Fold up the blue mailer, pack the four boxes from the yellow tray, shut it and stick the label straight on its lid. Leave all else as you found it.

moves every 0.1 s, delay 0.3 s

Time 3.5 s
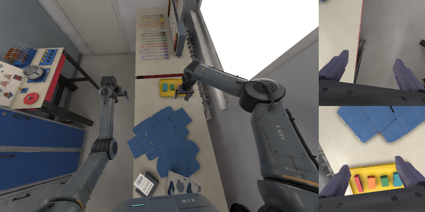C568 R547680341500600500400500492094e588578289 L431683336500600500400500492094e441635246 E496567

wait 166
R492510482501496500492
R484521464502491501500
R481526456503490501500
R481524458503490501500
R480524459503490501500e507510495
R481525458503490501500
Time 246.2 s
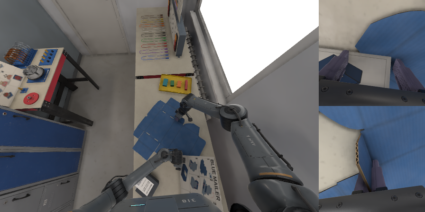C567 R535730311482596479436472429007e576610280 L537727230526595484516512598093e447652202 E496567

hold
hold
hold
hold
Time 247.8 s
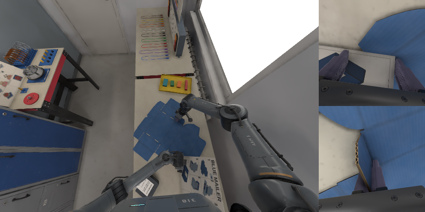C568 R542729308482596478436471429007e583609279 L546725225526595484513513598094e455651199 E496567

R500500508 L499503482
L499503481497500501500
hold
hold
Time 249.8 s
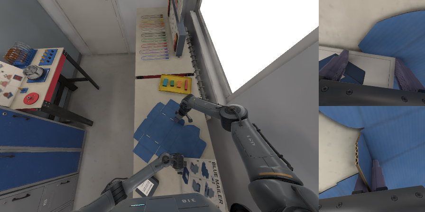C567 R535730308481595476436469429007e576611280 L539727224527595484511513598094e446652199 E496567

hold
hold
hold
hold
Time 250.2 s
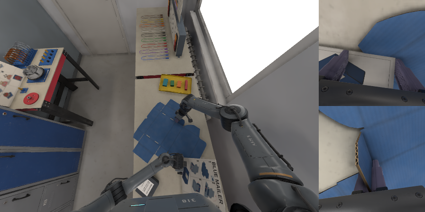C568 R542729306481595476436469429007e583609278 L546726222527595484511513599094e454651198 E496567

hold
hold
hold
hold
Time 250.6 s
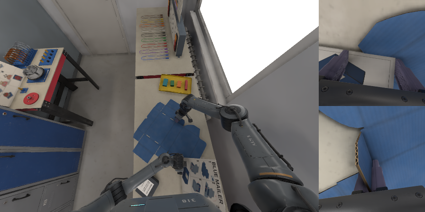C568 R542729306481595476436469429007e583609278 L546726222527595484511513598094e454651198 E496567

hold
hold
hold
hold
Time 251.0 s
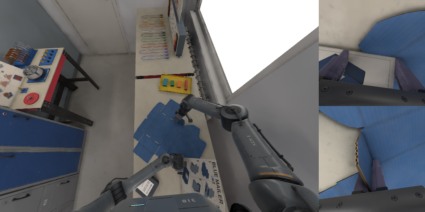C568 R542729306481595476436469429007e583609278 L546725222527595484511513599094e454651198 E496567

hold
hold
hold
hold
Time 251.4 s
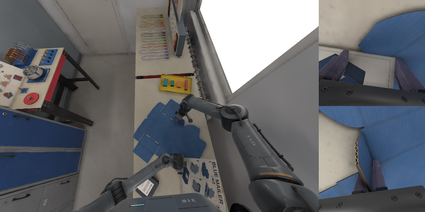C568 R542729306481595476436469429007e584609278 L546725222527595485511513599094e454651197 E496567

hold
L499503485
L500504483
L500504482496500500500
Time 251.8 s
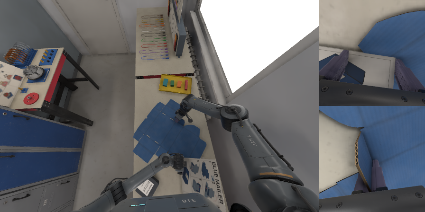C568 R542729306481595476436469429007e584609278 L546725222527595485511513599094e454651198 E496567

R502500513 L500504480
L500505479
L500505478495500501500
R501499514 L499506477
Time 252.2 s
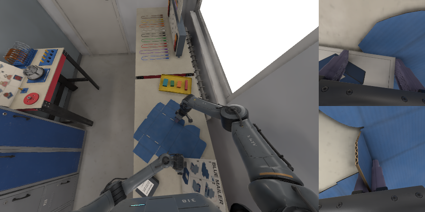C568 R542729306481595476436469429007e584609278 L546725222527595485511512599094e453651197 E496567

L499506476495500501500
hold
L499506477
R501499517
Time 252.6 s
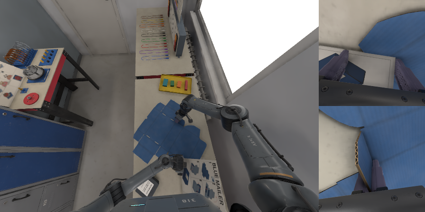C567 R535730307481595475436468430007e577611280 L539727223528595485510512599094e445652198 E496567

hold
hold
hold
hold
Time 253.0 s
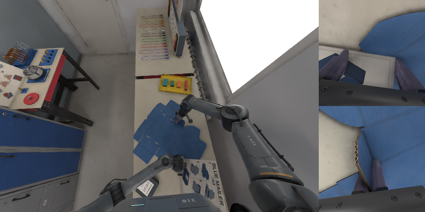C567 R535730307480595475436468430008e577611280 L539727222528595485510512599094e445652198 E496567

hold
hold
hold
hold
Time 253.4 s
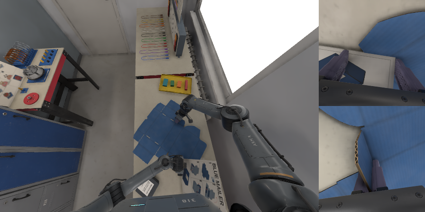C568 R542729305480595475436468430008e584609278 L546725220528595486509512599094e452651196 E496567

hold
hold
hold
hold
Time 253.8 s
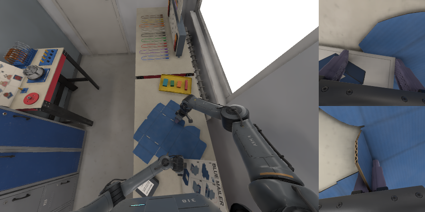C568 R542729305480595475436468430008e584609278 L546725220528595486509512599094e452651196 E496567

hold
hold
hold
L500506481
hold
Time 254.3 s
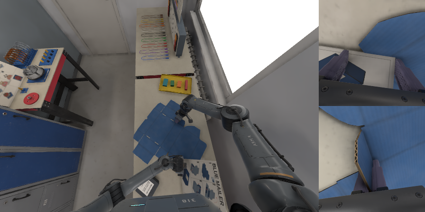C568 R542729305480595475437468430008e584609278 L546725220528595486509512599094e452651196 E496567

hold
R502499518
hold
hold
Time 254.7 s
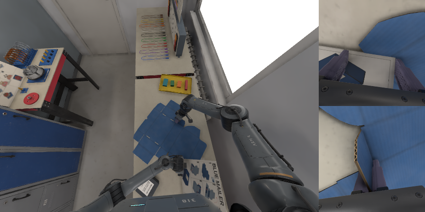C568 R542729305481595474436468430008e584609278 L546725220528595485509513599094e452651196 E496567

hold
hold
hold
hold
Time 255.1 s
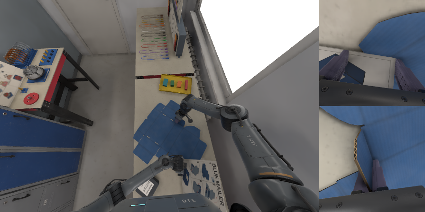C568 R542729305481595474436468430008e584609278 L546726220528595485509513599094e452651196 E496567

hold
hold
hold
hold
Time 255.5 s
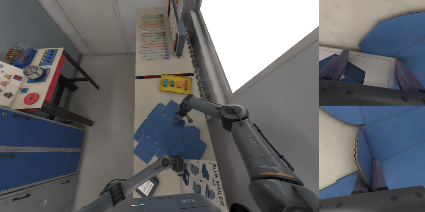C568 R542729305480595474436468430008e584609278 L546725220528595485509513599094e452651196 E496567

hold
hold
hold
hold
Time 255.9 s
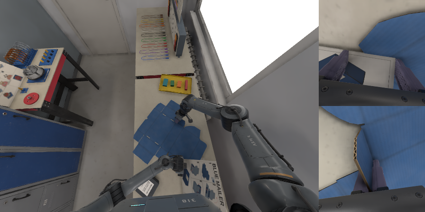C568 R542728305480595474436468430009e584609278 L546725220528595485509513599094e452651196 E496567

hold
hold
hold
hold
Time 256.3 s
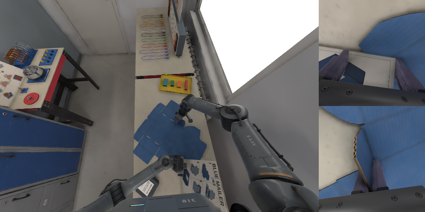C568 R542728305481595474436468430009e583609278 L546726220527595484509513599094e453651196 E496567

hold
hold
hold
hold
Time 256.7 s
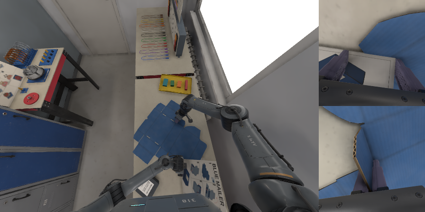C568 R542728305480595475436468430009e584609278 L546726220528595485509513599094e452651196 E496567

hold
hold
hold
hold
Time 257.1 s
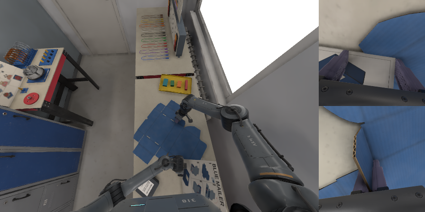C568 R542728305480595475436468430009e584609278 L546726220528595485509513599094e452651196 E496567

hold
hold
hold
hold
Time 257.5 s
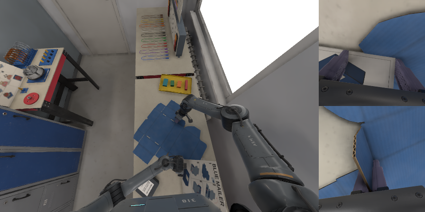C568 R542728305480595475436468430009e584609278 L546725220528595485509513599094e452651196 E496567

hold
hold
hold
hold
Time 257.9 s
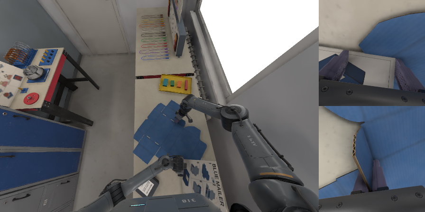C568 R542728305480595475436468430009e584609278 L546726220527595485509513599094e452651196 E496567

hold
hold
hold
hold
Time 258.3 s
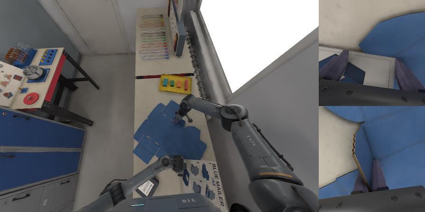C568 R542728305481595474436468430009e583609278 L546726219527595484510513599094e452651196 E496567

hold
hold
hold
hold
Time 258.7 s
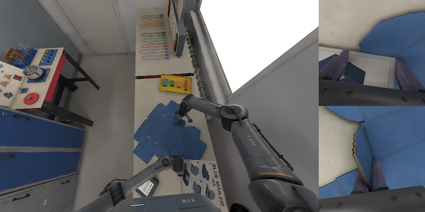C568 R542728306481595475436468430009e583609278 L546726219528595485510513599094e452651196 E496567

hold
hold
hold
hold
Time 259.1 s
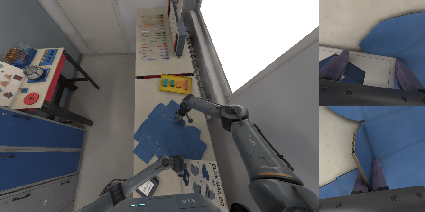C568 R542728306481595475436468430010e584609278 L546726219528595484510513599094e452651196 E496567

hold
hold
hold
hold
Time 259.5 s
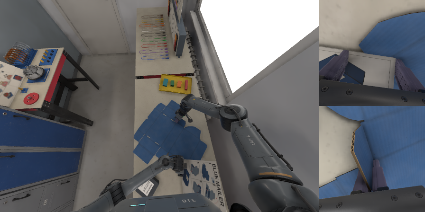C568 R542728306481595474436468430009e583609279 L546726219527595484510514599094e453651196 E496567

hold
hold
hold
hold
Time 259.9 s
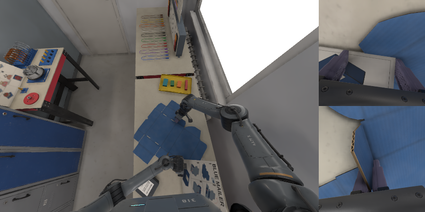C568 R542728306481595475436468430010e584609278 L546726219528595484510513599094e452651196 E496567

hold
hold
hold
hold
